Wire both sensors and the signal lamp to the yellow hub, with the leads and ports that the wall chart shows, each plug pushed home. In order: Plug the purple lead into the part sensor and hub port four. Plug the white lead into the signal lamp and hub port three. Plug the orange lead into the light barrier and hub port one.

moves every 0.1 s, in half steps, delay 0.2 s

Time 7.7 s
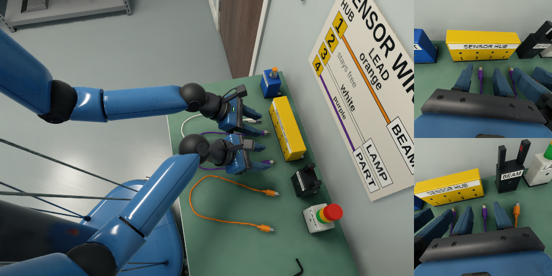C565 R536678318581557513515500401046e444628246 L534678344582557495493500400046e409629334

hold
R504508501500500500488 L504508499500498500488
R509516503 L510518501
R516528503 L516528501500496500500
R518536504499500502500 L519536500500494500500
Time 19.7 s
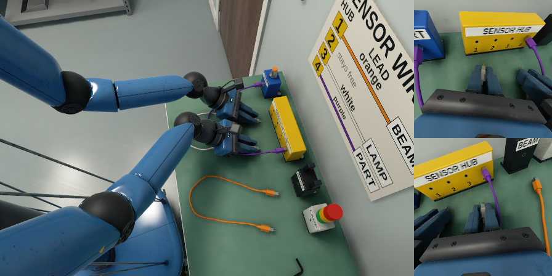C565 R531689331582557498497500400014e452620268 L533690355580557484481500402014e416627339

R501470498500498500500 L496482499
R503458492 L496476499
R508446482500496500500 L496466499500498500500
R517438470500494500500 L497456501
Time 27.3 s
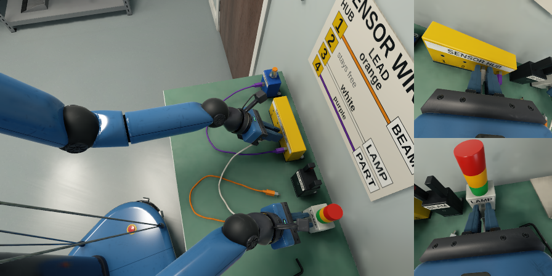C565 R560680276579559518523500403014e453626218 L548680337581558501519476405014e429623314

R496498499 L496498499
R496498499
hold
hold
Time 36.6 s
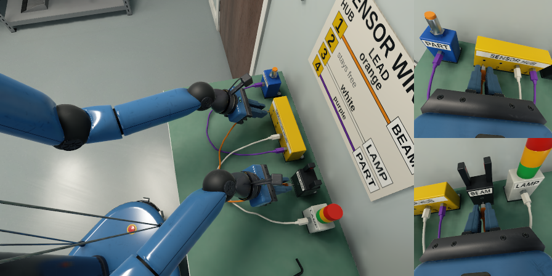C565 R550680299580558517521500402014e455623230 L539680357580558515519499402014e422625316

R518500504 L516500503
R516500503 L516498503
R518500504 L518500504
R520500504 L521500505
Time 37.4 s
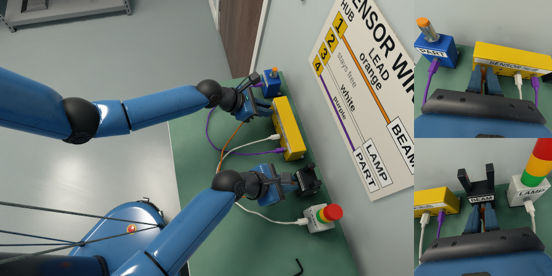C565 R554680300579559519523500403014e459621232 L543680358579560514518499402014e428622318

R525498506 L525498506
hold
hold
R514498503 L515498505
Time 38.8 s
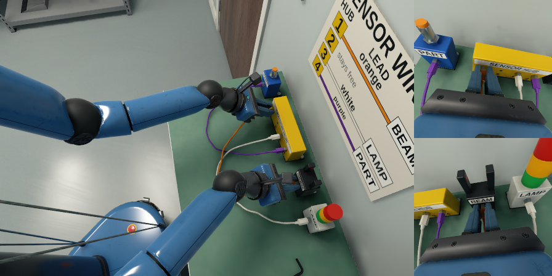C565 R555680300579558519523500403014e458621232 L544680358580559514518499402014e427623318

hold
hold
hold
hold
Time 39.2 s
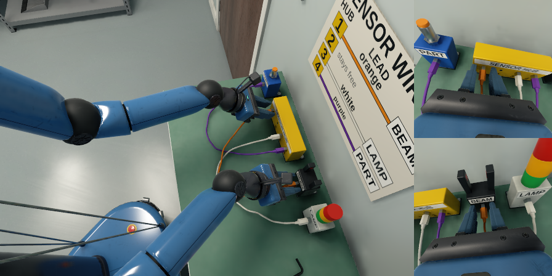C565 R555680300579558519523500403030e458621232 L544680358580559514518499402030e427623318

L502500501
R500500500
hold
R500498500 L500498500
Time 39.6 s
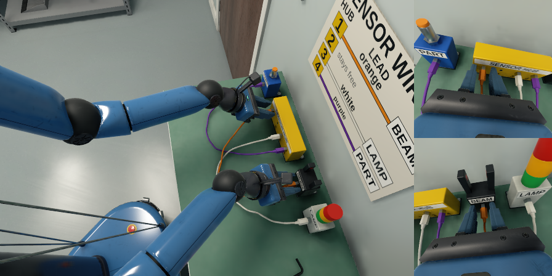C565 R555680300579558519523500403030e458621232 L544680358580559514518499402030e427623318

R496492499 L496492499
R491484497500500500522 L490484499500500500522
R480474496 L480474496
R472464495 L470464494
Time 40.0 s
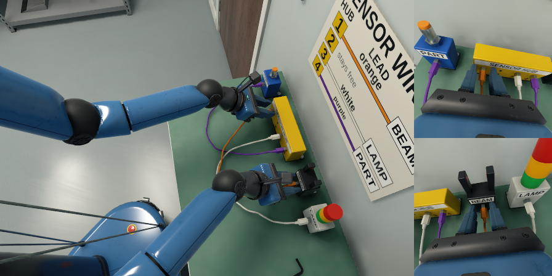C565 R554679300579558519523500403030e458621231 L543679358580559514518499402030e427623318

R457456490501502498500 L456456492
R444452485 L445452488501500498500
R431450485500502500500 L431450485
R424452483500504500500 L423450485
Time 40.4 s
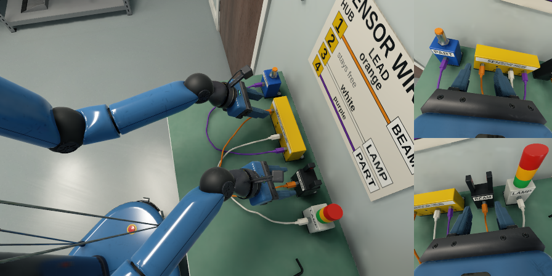C565 R546670299579558519523500403052e452624226 L536671357580559514518499402052e419626315

R427456484501506498500 L427456486
R437464485 L437464487501498498500
R457474490 L456474492
R475486494500502500500 L474486496
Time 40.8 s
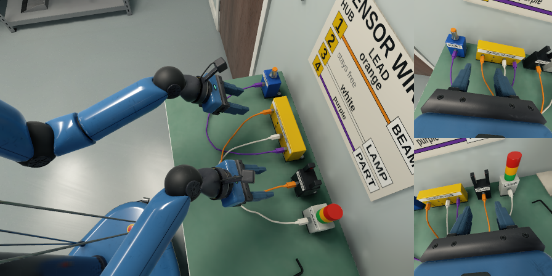C565 R530660295580557517520501402052e443628218 L519660354580558515519500402052e404629308

R488494498 L490494499
hold
hold
hold
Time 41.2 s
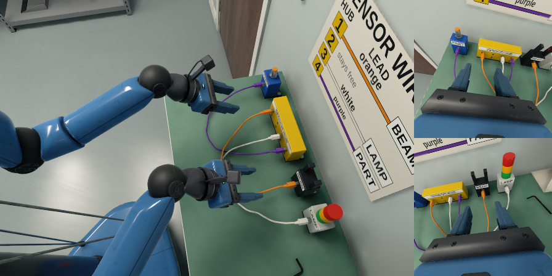C565 R525657294580557516519501402052e440629215 L514657353580558515519500402052e398630305

hold
hold
hold
hold
hold
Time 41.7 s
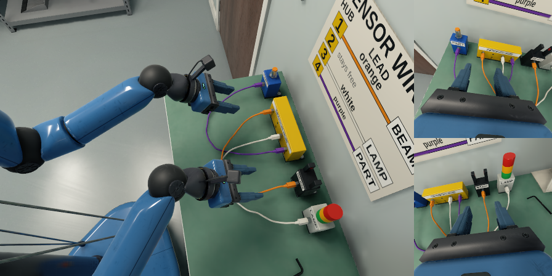C565 R525657294580557516519501402052e440629215 L514657353580558515519500402052e398630305

hold
hold
hold
hold
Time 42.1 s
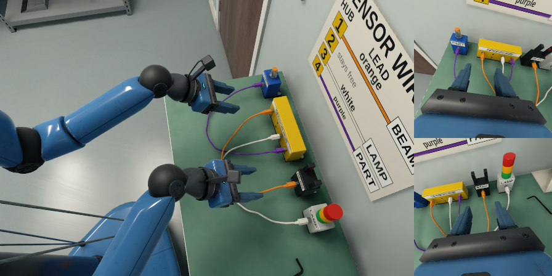C565 R525657294580557516519501402052e440629215 L514657353580558515519500402052e398630305

hold
hold
hold
hold
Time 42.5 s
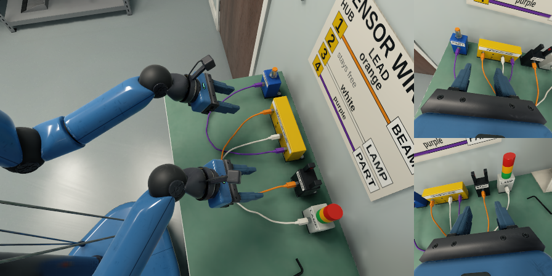C565 R525657294580557516519501402052e440629215 L514657353580558515519500402052e398630305

done
